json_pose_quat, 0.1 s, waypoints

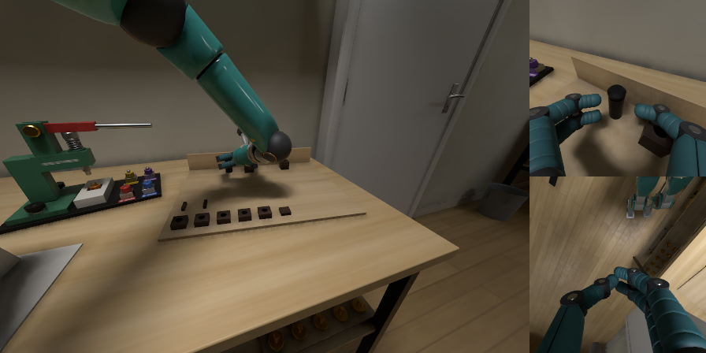R 332 -272 336, 0 1 -100, 0 100 1, 0, tips 0 -7 145, 12 3 146, -12 3 146. L 561 483 56, 19 90 -40, 98 -21 -1, 40, tips 0 29 130, 12 -28 130, -12 -28 130. Base. Head 37 26. Camera 181 55 268, 72 54 -44, 60 -80 0
{"right": {"position": [0.332, -0.272, 0.336], "rotation": [0.000, -0.001, 1.000, 0.003], "gripper": 0.000, "thumb": [0.000, -0.007, 0.145], "index": [0.012, 0.003, 0.146], "middle": [-0.012, 0.003, 0.146]}, "left": {"position": [0.561, 0.483, 0.056], "rotation": [0.345, -0.654, -0.523, -0.424], "gripper": 0.040, "thumb": [0.000, 0.029, 0.130], "index": [0.012, -0.028, 0.130], "middle": [-0.012, -0.028, 0.130]}, "base": [0.000, 0.000, 0.000], "head": [0.644, 0.454]}

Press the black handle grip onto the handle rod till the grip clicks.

{"right": {"rotation": [0.001, 0.000, 1.000, 0.000], "gripper": 0.001, "thumb": [0.000, -0.006, 0.145], "index": [0.012, 0.002, 0.146], "middle": [-0.012, 0.002, 0.146]}, "left": {"position": [0.562, 0.492, 0.050], "rotation": [0.348, -0.657, -0.521, -0.419], "thumb": [0.000, 0.030, 0.130], "index": [0.012, -0.028, 0.131], "middle": [-0.012, -0.028, 0.131]}, "head": [0.637, 0.449]}
